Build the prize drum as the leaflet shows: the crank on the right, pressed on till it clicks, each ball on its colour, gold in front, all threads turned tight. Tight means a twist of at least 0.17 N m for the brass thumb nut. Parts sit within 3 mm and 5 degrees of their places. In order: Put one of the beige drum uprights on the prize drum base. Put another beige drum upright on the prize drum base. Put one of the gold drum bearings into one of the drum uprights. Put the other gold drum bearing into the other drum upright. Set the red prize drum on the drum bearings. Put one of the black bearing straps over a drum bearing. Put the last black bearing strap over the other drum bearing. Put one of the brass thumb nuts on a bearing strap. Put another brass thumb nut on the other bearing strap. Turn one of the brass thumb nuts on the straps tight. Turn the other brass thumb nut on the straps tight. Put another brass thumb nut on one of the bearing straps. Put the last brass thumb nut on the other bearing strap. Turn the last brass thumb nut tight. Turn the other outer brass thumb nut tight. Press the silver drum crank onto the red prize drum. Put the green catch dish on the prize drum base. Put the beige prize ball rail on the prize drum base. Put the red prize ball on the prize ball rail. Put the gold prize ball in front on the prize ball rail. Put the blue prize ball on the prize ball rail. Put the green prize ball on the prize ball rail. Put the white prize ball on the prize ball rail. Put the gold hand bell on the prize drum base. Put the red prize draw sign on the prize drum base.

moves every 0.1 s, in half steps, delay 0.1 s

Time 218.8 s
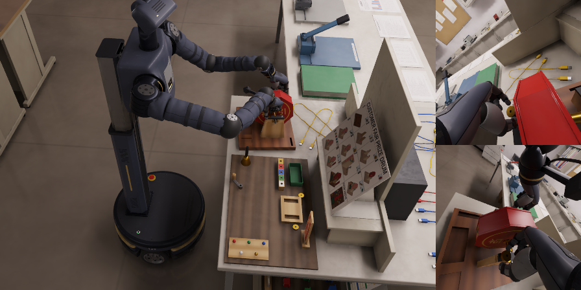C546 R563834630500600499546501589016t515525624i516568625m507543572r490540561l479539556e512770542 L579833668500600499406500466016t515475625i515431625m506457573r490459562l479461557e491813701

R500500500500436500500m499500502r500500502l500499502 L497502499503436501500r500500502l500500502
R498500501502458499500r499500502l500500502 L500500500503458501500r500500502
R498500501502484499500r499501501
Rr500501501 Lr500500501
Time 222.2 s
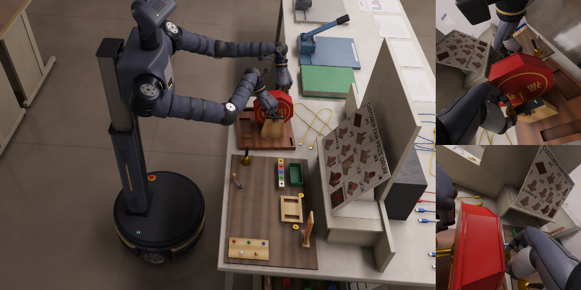C546 R563834630500600500578500438010t514529624i515563625m506545562r490542556l478542551e510780571 L578834668500600500485500599009t517470624i515437625m507455563r490458556l478458551e502796708

L499498498500502500500
hold
hold
hold
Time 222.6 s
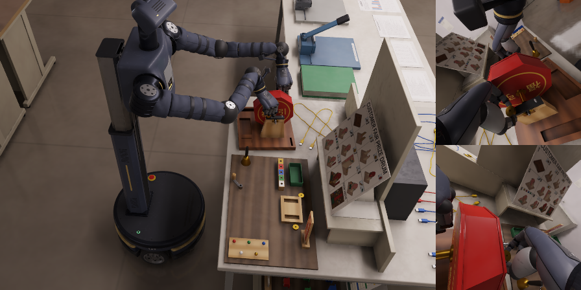C546 R563834630500600499578500437010t515530624i515563625m506545562r490543556l478542551e510779572 L578834667500600500486500599009t516470624i515437625m507455562r490457556l478458551e503796708

hold
R497498499
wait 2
Rt502509498i501492498 Lt498492498i501508498
R500498500500494500500t500503499i500498499 L499498498500494500500t499498499i500502499
R500498500500456500500t500499500i500501500 L500500500500456500500t500501500i500499500
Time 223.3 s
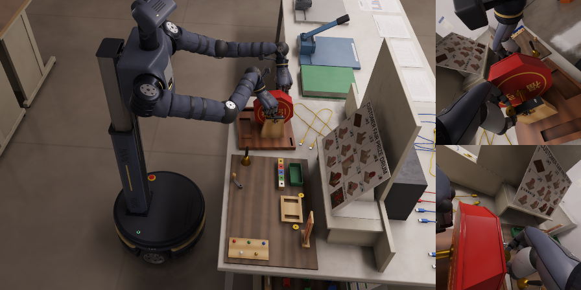C546 R563834630500600499578500438010t515529624i515563625m506545562r490543556l478542551e510779572 L578834667500600500485500599010t516470624i515437625m507455562r490457556l478458551e503796708

R500498500500414500500t500498500i500502500e512486410 L500500500503414501500t500502500i500498500
R499498498500398500500t500497500i500503500 L499500498502398499500t500502500i500497500e443542530
R497500499501396502500t500497500i500503500 L499500498500396500500i500498500
R498500501501394502500t500498500m500500501r500499501l500500501 L500500500500396500500m500501502r500501501l500501501
